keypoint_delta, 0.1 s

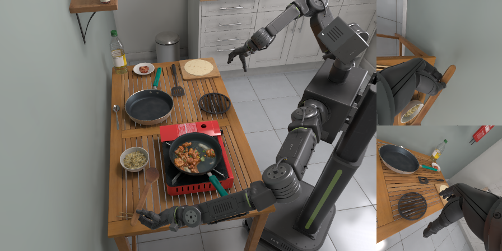R 229 807 1209, 0 100 0, -70 0 72, 81, tips 13 -10 103, 18 89 104, 3 90 105, -11 90 102, -24 88 86. L -176 932 508, -90 -24 36, 32 -93 19, 0, tips 15 -34 103, 18 -45 105, 4 -43 105, -10 -41 101, -23 -72 92. Camera 1108, 0 71 71, 100 1 0

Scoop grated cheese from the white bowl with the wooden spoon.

R500500500 L464483525496513498496511491t501465477i498525485m500514492r501504498l500500500
